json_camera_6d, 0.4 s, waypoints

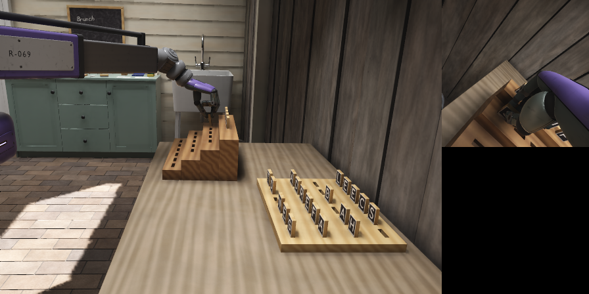R -40 -115 1253, 16 96 24, 98 -19 10, 4, tips 15 38 122, 21 58 121, 3 56 123, -9 31 78, -18 32 70. Base. Camera 382, 3 -96 -29
{"arm": {"position": [-0.040, -0.115, 1.253], "rotation": [-0.138, -0.219, 0.966, 0.977, -0.191, 0.096], "gripper": 0.004, "thumb": [0.015, 0.038, 0.122], "index": [0.021, 0.058, 0.121], "middle": [0.003, 0.056, 0.123], "ring": [-0.009, 0.031, 0.078], "little": [-0.018, 0.032, 0.070]}, "base": [0.000, 0.000, 0.000]}

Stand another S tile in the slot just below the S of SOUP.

{"arm": {"position": [-0.037, -0.107, 1.252], "rotation": [-0.132, -0.294, 0.947, 0.987, -0.128, 0.097], "gripper": 0.000, "thumb": [0.013, 0.042, 0.122], "index": [0.022, 0.055, 0.120], "middle": [0.004, 0.054, 0.122], "ring": [-0.009, 0.031, 0.077], "little": [-0.018, 0.033, 0.071]}, "base": [0.000, 0.000, 0.000]}
